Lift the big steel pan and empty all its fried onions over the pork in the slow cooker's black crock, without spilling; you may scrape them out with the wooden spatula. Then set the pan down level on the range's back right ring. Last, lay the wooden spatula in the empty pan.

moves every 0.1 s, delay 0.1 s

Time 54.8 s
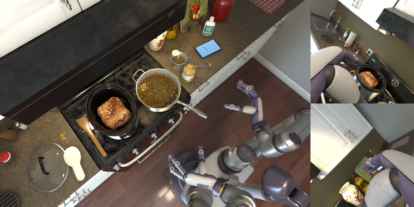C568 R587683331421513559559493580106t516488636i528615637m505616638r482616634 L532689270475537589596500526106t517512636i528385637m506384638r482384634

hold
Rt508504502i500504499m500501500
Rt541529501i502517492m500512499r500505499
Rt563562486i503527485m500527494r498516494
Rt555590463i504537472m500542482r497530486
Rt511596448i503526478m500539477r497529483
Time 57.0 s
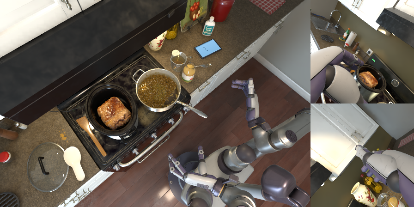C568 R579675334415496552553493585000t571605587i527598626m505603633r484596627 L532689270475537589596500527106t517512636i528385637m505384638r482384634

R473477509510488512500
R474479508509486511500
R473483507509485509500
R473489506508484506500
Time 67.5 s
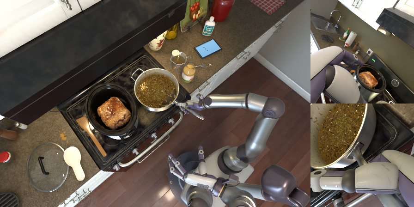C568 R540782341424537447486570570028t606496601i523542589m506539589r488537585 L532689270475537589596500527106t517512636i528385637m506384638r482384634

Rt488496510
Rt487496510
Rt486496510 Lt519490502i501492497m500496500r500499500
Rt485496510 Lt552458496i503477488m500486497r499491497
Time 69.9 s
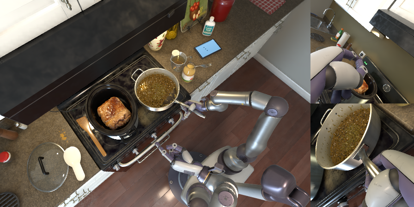C568 R542778342418530452476557578037t517488636i523542590m506539589r488537585 L518688286476526594597503524000t536414604i529376633m506473583r489476577

R507480504506501507500 L470501526505504504500
R507476505505501505500 L470502526504505504500
R506469506505502505500t497500500 L470502526504506504500
R504462507t492501500 L471501527504507504500
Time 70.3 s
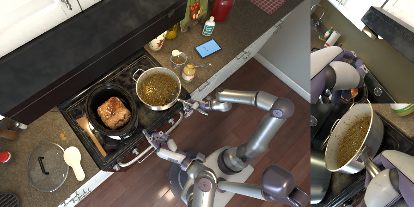C568 R545771344415527455475555580038t523486635i523543591m506539589r488537585 L505689298482519597598507517000t536414604i529376633m505473583r489476577

R500456507507500506500t487503499 L471500527504508504500
R497449509503502507500t484504499 L471500528504508503500
R496453515503503505500t486507500 L471500529504509503500
R493458519504503505500 L472499529504510503500
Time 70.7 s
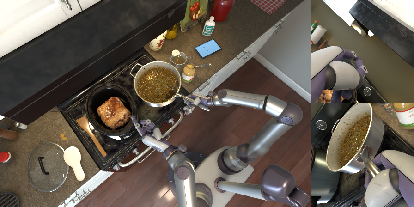C568 R543756346417530452472551581037t517488635i523543591m506539589r488537585 L493689311494513599599512504000t536414604i529376633m506473583r489476577

R485463523507503505500 L471500530503510502500
R478466526510502505500 L472499530503511502500
R472469527512501505500 L471499530504512503500
R470472527513500506500 L471500530503512503500
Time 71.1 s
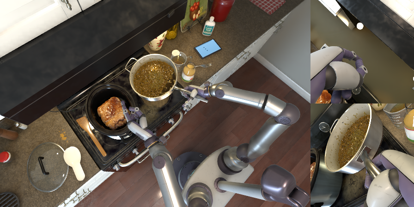C568 R536747356422540452474550583034t517490636i523543590m506539589r488537585 L481689325511508599598515488000t536414604i529376633m506473583r489476577

R467473525513500507500 L471502530503513503500
R466474523515498508500 L470503529503513504500
R466476523517496508500 L470506528502514504500
R468476523518495508500 L470511527501514504500
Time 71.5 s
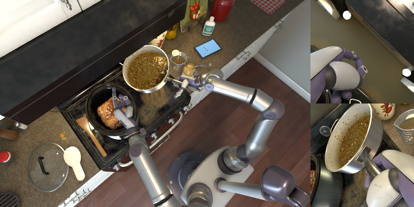C568 R524741367426548453475546585034t518491636i523544591m506539589r488537585 L469691338531506595593521469000t536414604i529376633m505473583r489476577

R472478521517495508500 L471517524501514504500
R478482518516496507500 L473522521501514504500
R485487512514497506500 L475527516500514504500
R489489509 L477532513499513504500
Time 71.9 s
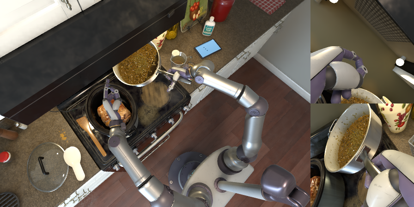C568 R514737374431556453471538588036t515489635i523544591m506539589r488537585 L458701347550509586582526449000t536414604i529376633m505473583r489476577

R494489507510499509500t490505500 L481534508498512504500
Rt488506500 L484536504497511504500
Rt487505500 L487537500497511503500
Rt490503500 L489535498497509502500
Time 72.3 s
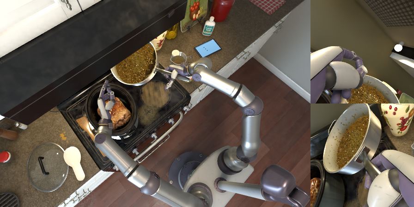C568 R513736375432557453470538588032t513493636i523543591m505539589r488537585 L452717349564516575570529434000t536414604i529376633m506473583r489476577

Rt491504500 L493522498498505502500
L499506499
hold
hold
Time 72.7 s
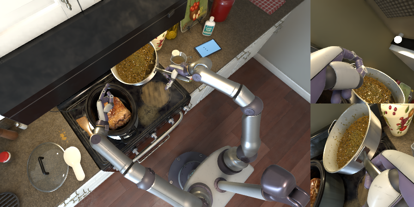C568 R513736376432556454471537588032t512493636i523543592m505539589r488537585 L450723348567518572566529431000t536414604i529376633m506473583r489476577

L500499500
hold
hold
hold
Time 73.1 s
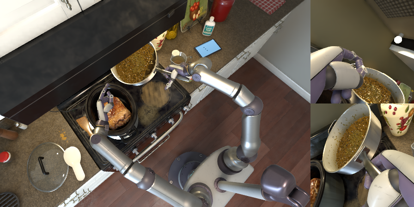C568 R513735376432556454471537588031t512493636i523543593m505539589r488537585 L450723348567518572566529431000t536414604i529376633m506473583r489476577

hold
hold
hold
hold
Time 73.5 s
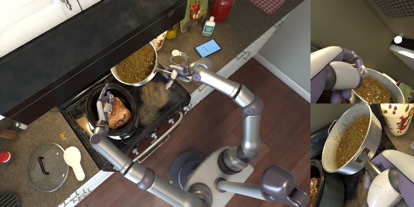C568 R513735376431556454471537588031t512494636i523543593m505539589r488537585 L450723348567518572566529431000t536414604i529376633m505473583r489476577

hold
hold
hold
hold
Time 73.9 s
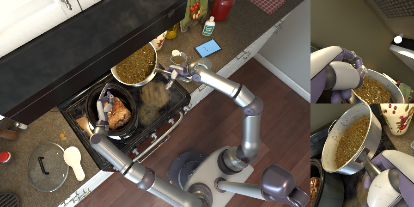C568 R513735376431556454471537588031t512494636i523543594m505539589r488537585 L450723348567518572566529431000t536414604i529376633m506473583r489476577

hold
hold
hold
hold
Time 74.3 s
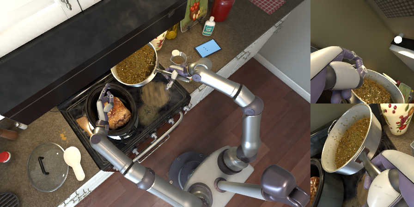C568 R513736376432556453471538588031t512494636i523544594m505539589r488537585 L450723348567518572566529431000t536414604i529376633m506473583r489476577

hold
hold
hold
hold
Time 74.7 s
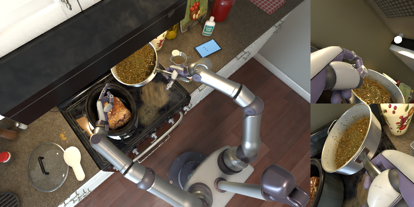C568 R513736376432557453471538588031t512494636i523544594m506539589r488537585 L450723348567518572566529431000t536414604i529376633m505473583r489476577

hold
hold
hold
hold
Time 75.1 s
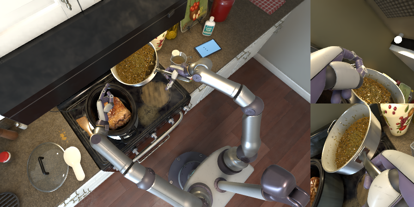C568 R513736375432557453471538588031t512494636i523544594m505539589r488537585 L450723348567518572566529431000t536414604i529376633m505473583r489476577

R498491503509500511500
hold
hold
hold
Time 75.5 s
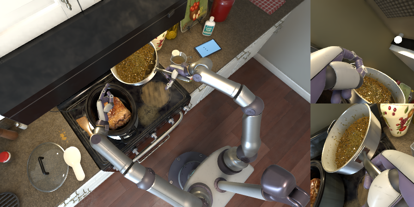C568 R514736376432556454471537588031t512494636i523544594m506539589r488537585 L450723348567518572566529431000t536414604i529376633m506473583r489476577

R497492502
hold
hold
hold
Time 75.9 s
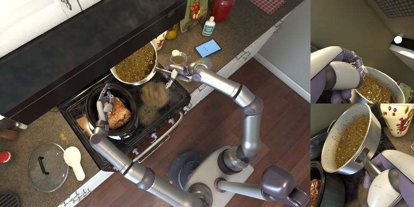C568 R513735376431556454471537588031t511494636i523544594m506539589r488537585 L450723348567518572566529431000t536414604i529376633m505473583r489476577

hold
hold
hold
hold
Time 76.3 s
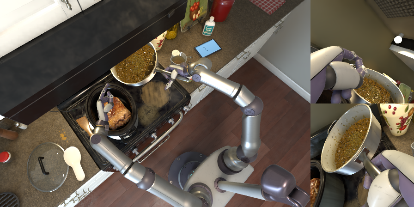C568 R513735376431556454471537588031t512494636i523544594m506539589r488537585 L450723348567518572566529431000t536414604i529376633m505473583r489476577

hold
hold
hold
hold
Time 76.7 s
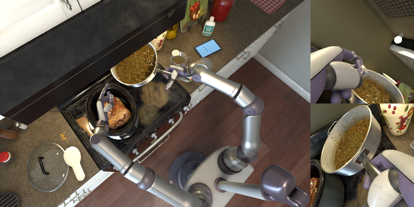C568 R513735376431556454471537588031t512494636i523544594m506539589r488537585 L450723348567518572566529431000t536414604i529376633m505473583r489476577

hold
hold
R495492495513500510500
R493486488518500511500
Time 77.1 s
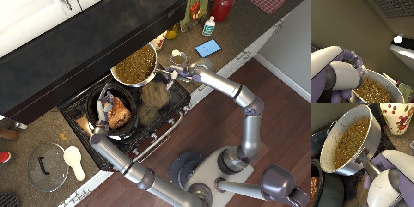C568 R513736375431557456472536589031t512494636i523544593m506539589r488537585 L450723348567518572566529431000t536414604i529376633m505473583r489476577

R493484482520499511500
R497491481519498509500
R498504486514498507500
R496507494
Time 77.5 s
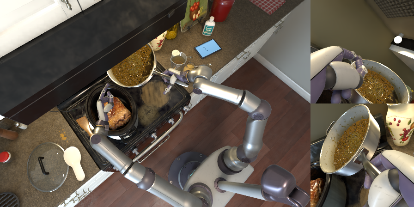C568 R510734368431562464470521593031t510494636i523544594m505539589r488537585 L450723348567518572566529431000t536414604i529376633m505473583r489476577

R494504497509500508500
R493502495510499507500
R493499494512497505500 L500500500
R492496493515496502500
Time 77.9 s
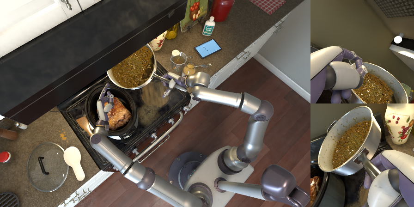C568 R509737365430564468474519595031t511494636i523544594m505539589r488537585 L450723348567518572566529431000t536414604i529376633m506473583r489476577

R491493493516495500500
R491492495517494499500
R491492496516493499500
R491492495516493498500
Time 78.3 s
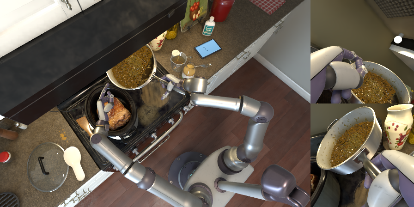C568 R508736363436574477476510597031t512494636i523544593m506539589r488537585 L450723348567518572566529431000t536414604i529376633m506473583r489476577

R491492494516493497500
R491493494516492496500
R491494494515492496500
R491496493514492496500
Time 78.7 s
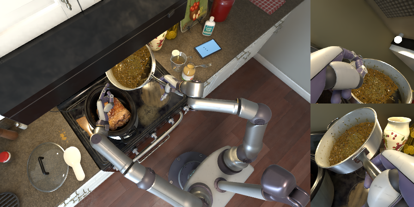C568 R507734361445582487478500597032t512494636i523544593m506539589r488537585 L450723348567518572566529431000t536414604i529376633m505473583r489476577

R492497495511492498500
R493499497 L499500499
hold
hold
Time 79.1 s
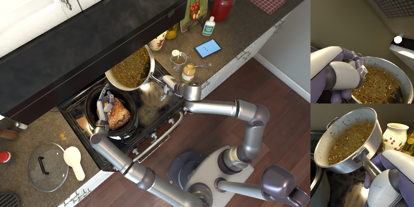C568 R506733361448585491478497598032t512493636i523544593m505539589r488537585 L450723348567518572566529431000t536414604i529376633m506473583r489476577

hold
hold
R492498493510491499500
R489494488514491497500
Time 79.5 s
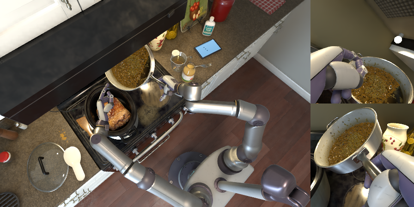C568 R506732360449586493478495597032t512493636i523544593m505539589r488537585 L450723348567518572566529431000t536414604i529376633m506473583r489476577

R488492485515491496500
R488494486515491496500
R489496487514491496500
R489497486512490496500 L501500501
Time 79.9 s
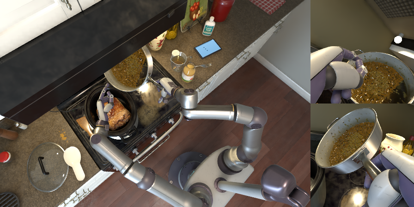C568 R503729356456589506478483596032t512494636i523544593m506539589r488537585 L450723348567518572566529431000t536414604i529376633m506473583r489476577

R489497487512490496500 L508501509
R490498487512491496500 L516502517
R491499487511491495500 L520502520
R491500488510491495500 L520502520
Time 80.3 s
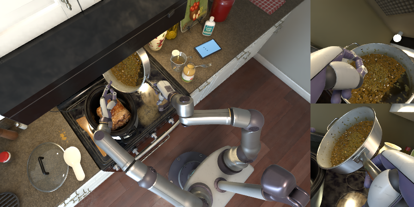C568 R501727352461591516476473593032t512494636i523545593m506539589r488537585 L456724354567518572566529431000t536414604i529376633m505473583r489476577

R492501489510491495500 L519503520
R492502488510491495500 L519503520
R492503488510491495500 L517502518
R492503488509491494500 L515502516
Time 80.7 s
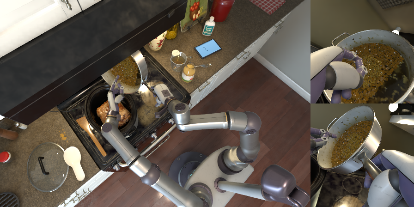C568 R498726349466590527474464589031t511494636i523545593m506539589r488537585 L464725363567518572566529431000t536414604i529376633m506473583r489476577

R493503488509492494500 L513503514
R493503488508493494500 L510502511
R494504489508493494500 L506501506
R494504489508494493500t495502500
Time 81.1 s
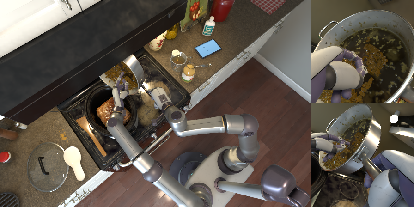C568 R496726346471588537469455584031t509495636i523545593m506539589r488537585 L469726368567518572566529431000t536414604i529376633m505473583r489476577

R495505489507495493500 L498499497
R495505490507495494500 L497498495
R496505491508496494500t498503500 L496498493
R496505491508497493500 L496498492i500501500
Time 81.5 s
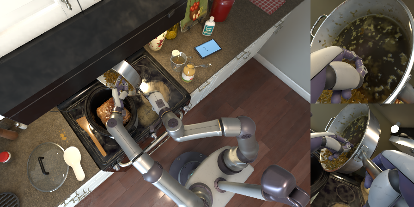C568 R494726343477586546465449578031t507494636i523544592m506539589r488537585 L468725366567518572567529431000t536414604i529376633m505473583r489476577

R495505491508497493500 L496498490
R495505492509496494500 L496498491
R495506491509496494500 L496499491i500501500
R495507491509497493500t496501500 L496499491
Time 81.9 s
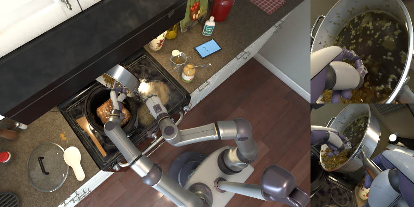C568 R493727340482581556461442572029t509496637i523544592m505539589r488537585 L465724362567518572567529431000t536414604i529376633m505473583r489476577

R495507491509497493500 L496499491
R495508492508498494500t495501499 L496500492
R496509493508499494500 L496501492
R496509493509500494500 L497501492
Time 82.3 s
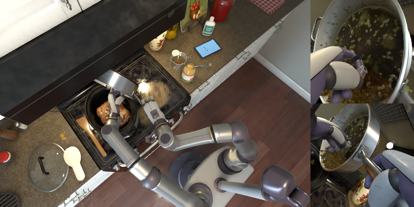C568 R491728337488575565457437565031t506494636i523544592m505539589r488537585 L463724357566518573567529432000t536414604i529376633m506473583r489476577

R496509493509501494500 L497501492
R496510493508501494500 L497501492
R497510494508501494500 L497502492
R497510494509502495500 L497502492
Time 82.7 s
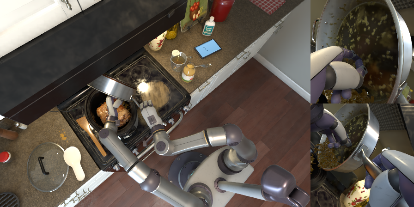C568 R490730334495566575456432558029t506496636i523543591m505539589r488537585 L461724353566518573567529432000t536414604i529376633m506473583r489476577

R497510494509502495500 L497502492499502500500
R497510495509502495500t500502500 L497502492
R497509496508501495500i500499499 L497503492
R497508495508500494500t499500500 L497503492i500499500
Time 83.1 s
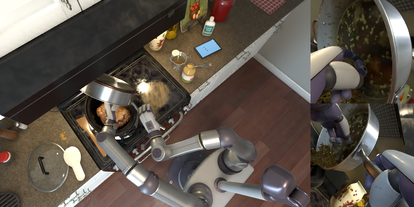C568 R489732332500556583453427549028t505496636i523542590m506539589r488537585 L458726349566518573567528432000t536414604i529377633m506473583r489476577

R497508496508500494500 L497503493
R497508496508501495500 L498503494
R498507497507501495500 L498503494i500498499
R498507498506500496500 L499502495
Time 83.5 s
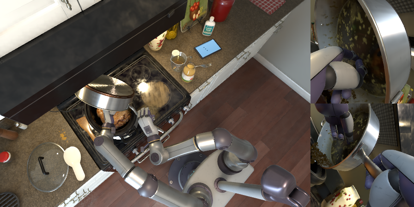C568 R488735330504545589448425541028t505496636i523542590m505539589r488537585 L456727345566518573567528432000t536414604i529377633m506473583r489476577

R498505498505500496500 L500502497
R499504498504500497500 L501500498
Li500498499
hold
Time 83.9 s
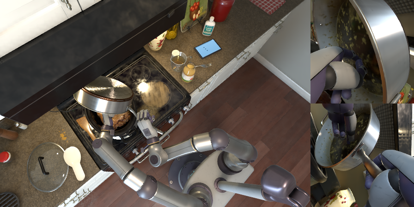C568 R488736329506540592446424536029t505495636i523542590m506539589r488537585 L455728343566518573568528432000t536414604i529377633m505473583r489476577

L503498502
hold
hold
hold
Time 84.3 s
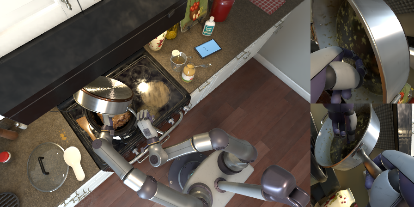C568 R488736330506540592446424536028t505496636i523542590m506539589r488537585 L455728343566518573567528432000t536414604i529376633m505473583r489476577

R501497502496500500500 L505496506
R502494504492500502500 L507494510i500498500
R503492506490500504500 L509492514
R503492507489499506500 L510492515
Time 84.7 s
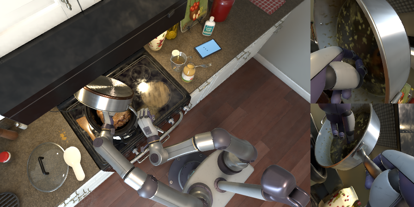C568 R488734331504548588449426543028t505496636i523542590m506539589r488537585 L456727346567518572568527431000t536414604i529376633m506473583r489476577

R504490508487499506500 L511492517i500496498
R505490508486498505500 L511492517
R505491509486496504500 L512493517i501495498
R505491509486495504500 L511493517
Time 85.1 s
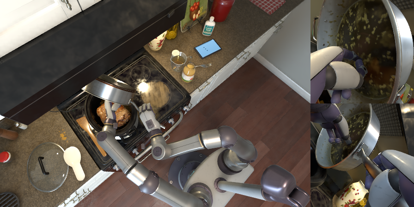C568 R490731334497565576455431556029t505495636i523542590m506539589r488537585 L460725352567518572567527431000t536414604i530375633m506473583r489476577

R505492509486494505500 L511495518
R505493509486494505500t497500499 L512496518i500498499
R504493509487494505500 L512497518i500500499
R504494509488495505500 L511498518i500499499
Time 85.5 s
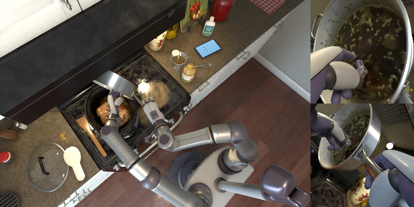C568 R492728339486578561459440568030t506494635i523543591m506539589r488537585 L464725359566518573568527431000t536414604i530373632m505473583r489476577

R505496509488496506500t497502500 L512499518i500499499
R505496509488496506500t495504501 L512499518i500501500
R505497509488496505500 L512499518
R505497510489496505500 L511502518i500503500
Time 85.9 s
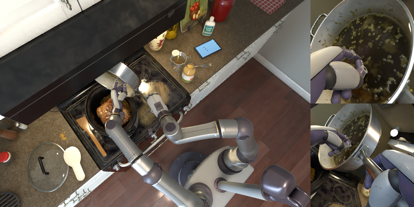C568 R495727343477587545465450579029t504495636i523543591m505539589r488537585 L467725366567518572567528431000t536414604i530373631m505473583r489476577

R506499511489496505500 L512503518
R506500512490496505500 L511504518i500502500
R506501513490496505500 L511505519i500504502
R506502512490495505500 L509505515
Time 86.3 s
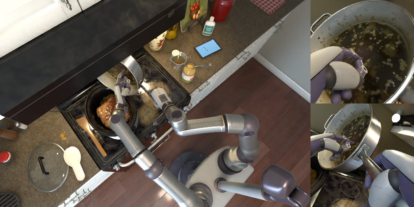C568 R498727348468590529470461587029t504496636i523543591m505539589r488537585 L472726373567518572567528431000t536414604i530375631m506473583r489476577

R505502512490495505500 L497499494
R505502511490495505500 L483492472
R505503512490496505500 L475488461i500499500
R505504512490496505500 L476488461
